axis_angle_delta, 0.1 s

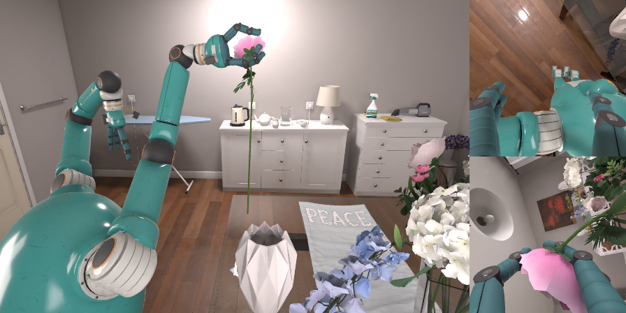R 510 -154 748, 54 -84 11, 27 5 -96, 30, tips 0 -33 145, 12 1 146, -12 27 146. L 222 230 419, 0 0 -100, 0 -100 0, 126, tips 0 75 145, 12 -74 147, -12 -74 147. Camera -60 -740 726, 60 73 -34, 77 -64 -2

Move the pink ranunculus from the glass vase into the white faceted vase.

right position: 0.9 0.0 -0.8; rotation: -0.81 0.59 0.01 3.2; gripper: 1.5; thumb: 0.0 0.3 0.0; index: 0.0 -0.2 -0.1; middle: 0.0 -0.1 0.0
left position: 0.0 0.0 0.0
